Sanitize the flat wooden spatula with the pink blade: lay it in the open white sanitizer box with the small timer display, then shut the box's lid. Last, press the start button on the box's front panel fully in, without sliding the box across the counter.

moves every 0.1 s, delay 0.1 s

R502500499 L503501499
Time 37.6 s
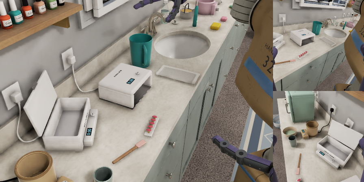C534 R513571465427531439435497576126t500426646i500574647e619568519 L553581342478511597594475524126t500575646i500426647e619605261

R503498498
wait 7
R501500498t500501500i500499500
R496506493501500498500t500512500i500488500
R489515488501499494500
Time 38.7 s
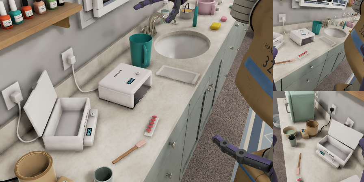C534 R512572465427531439435498576126t500426646i500573647e619568519 L553581342478510597594475524126t500575646i500426647e619604261

R482526481502499491500t500510499i500490499
R477533478503500489500t500507499i500490499
R476537475504500488500t500506500i500489500
R477540472505500487500t500506500i500488500
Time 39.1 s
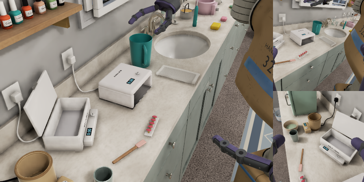C534 R505582459432541439434503575102t500440646i500559647e604563524 L553581342478511597594475524126t500575646i500426647e618604261

R480541471506500488500t500506500i500488498
R482541470506500488500t500507500i500488494
R484542470507500489500t500508500i500487488
R485543469508499489500t500508499i500487486
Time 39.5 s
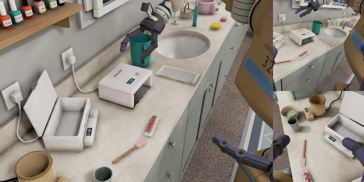C534 R495600448442557442435510575078t500448646i500543644e578560525 L553581342478511597594475524126t500575646i500426647e619604261

R488544469509499489500t500508496i500489490
R490544469509500490500t500508492i500490495
R493545468510500491500t500509490i500491499
R494545468510499491500t500512488i500495500e453511465
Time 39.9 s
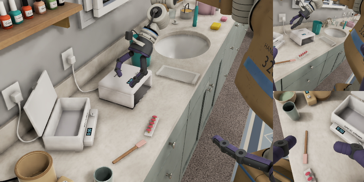C534 R488619436453572449435511575052t500459642i500528631e552563516 L553581342478511597594475524126t500575646i500426647e619604261

R496545468511499491500t500510492i500495500
R497544469511499493500t500507496i500495500
R500546468510499494500t500505499
R500545469508498496500t500505500
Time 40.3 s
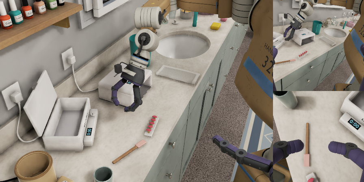C534 R485639423464584460435508576033t500472631i500521631e532569498 L553581341478511597594475524126t500575646i500426647e619604261

R501544472507498497500t500509500
R501541476507499497500t500506498i500494497
R500537481506499498500t500503500i500499500
R499532486505499498500t500502498i500494497
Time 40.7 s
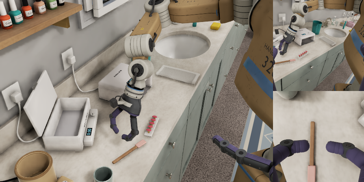C534 R485659412470590469433503575021t500480630i500517630e523577480 L553581342478511597594475524126t500575646i500426647e619604261

R500526490504499499500t500507496i500488494 L503501498
R500518493503499499500t500501500i500503501
R501510496
Rt500497503
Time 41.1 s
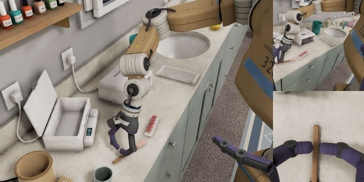C534 R483670407473593474432500573008t500485627i500509627e521583471 L553581342478511597594475524126t500575646i500426647e619605261

hold
hold
R504507499
R505514499
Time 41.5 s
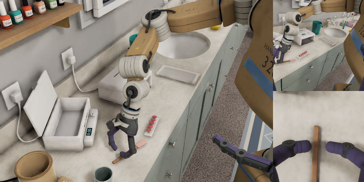C534 R483671407473593474432500573020t500482630i500518630e521583470 L553581342478511597594475524126t500575646i500426647e619605261

R505515499
R504511499
R503506499
hold
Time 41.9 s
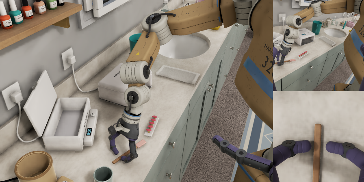C534 R484677407473593474432500573020t500482630i500518630e522586469 L553581342478511597594475524126t500575646i500426647e619605261

hold
hold
Rt500506500i500495500
hold
Rt500505500i500495500
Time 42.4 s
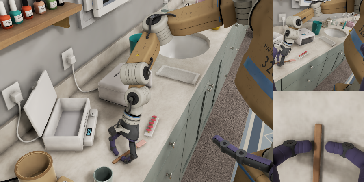C534 R484677407473593474432500573015t500485630i500516630e522586469 L553581342478511597594475524126t500575646i500426647e619605261

Rt500503500i500495500
Rt500503500i500495500
Rt500503500i500495500
Rt500499499i500499499
Rt500502498i500495497
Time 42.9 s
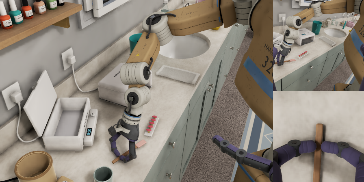C534 R484677407473593474432500573006t500489631i500511631e522586469 L553581342478511597594475524126t500575646i500426647e619605261

Rt500503498i500494497
Rt500504498
Ri500493497
Rt500505497i500492496
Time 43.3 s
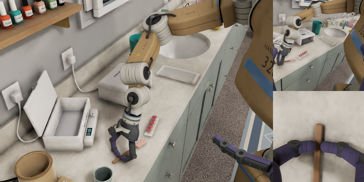C534 R484677407473593474432500573005t500489630i500511631e522586469 L553581342478511597594475524126t500575646i500426647e619605261

hold
R502499499t500506497i500491495
R502497499t500506496i500490494
R502491499
R502483500t500508495i500488493
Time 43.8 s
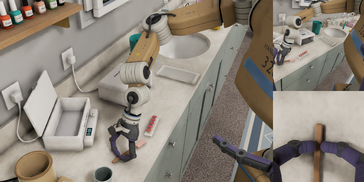C534 R484676407473593474432500573005t500489630i500510631e522586469 L553581342478511597594475524126t500575646i500426647e619605261

R499472501501500502500
R495463504501498504500i500487492
R490456507501497506500t500509494i500486491
R486456510502497507500i500485491
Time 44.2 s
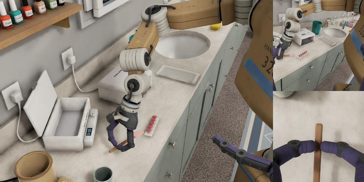C534 R482663408469592474431497572005t500489630i500510631e521580472 L553581341478511597594475524126t500575646i500426647e619605261

R478460514502497508500t500510494
R470472519502497508500t500511493i500484490
R464484523502497508500i500483489e503483514
R462494524501497507500t500509494i500485491e500474506
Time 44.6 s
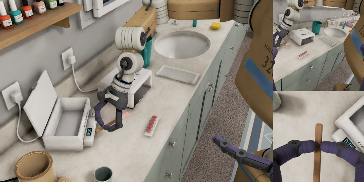C534 R470648416459588475428487569005t500489630i500510631e521571478 L553581342478511597594475524126t500575646i500426647e619605261

R460498525501497507500t500510493e497469495 Le481500505
R458499527501497508500t500512492i500482488e496474488
R458499527501497508500t500513491i500480486e495485483
R459500528501497508500t500514491i500479486e494500482
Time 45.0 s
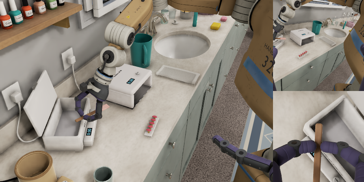C534 R451648427452584474427478565005t500489630i500510631e521558478 L553581341478511597594475524126t500575646i500426647e619604261

R462502526501497508500i500479485e494513482
R466504523501497507500t500515490i500478485e493526483
R474505517501498506500t500515489i500477483e495531484
R483506512501499504500
